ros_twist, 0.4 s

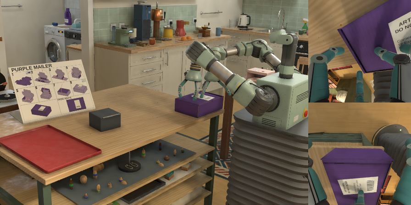R 511 -135 962, 0 -1 -100, -87 50 0, 142, tips 0 -108 127, 93 53 131, -91 58 130. L 515 73 991, 0 22 -98, 8 -97 -22, 84, tips 0 49 147, 44 -25 147, -43 -25 147. Base. Camera -669 1713 1587, 63 -71 -30, -74 -67 3

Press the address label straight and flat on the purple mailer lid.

right_twist: {linear: {x: 0.067, y: 0.008, z: 0.001}, angular: {x: 0.00, y: 0.00, z: 0.00}}
right_gripper: {position: 0.142}
right_thumb: {thumb_x: 0.000, thumb_y: 0.000, thumb_z: 0.000}
right_index: {index_x: 0.000, index_y: 0.000, index_z: 0.000}
right_middle: {middle_x: -0.006, middle_y: 0.001, middle_z: -0.003}
left_twist: {linear: {x: 0.001, y: 0.000, z: 0.000}, angular: {x: 0.00, y: 0.00, z: 0.00}}
left_gripper: {position: 0.088}
left_thumb: {thumb_x: 0.000, thumb_y: 0.004, thumb_z: -0.002}
left_index: {index_x: 0.000, index_y: 0.000, index_z: 0.000}
left_middle: {middle_x: 0.000, middle_y: 0.000, middle_z: 0.000}
cmd_vel: {linear: {x: 0.000, y: 0.000}, angular: {z: 0.000}}
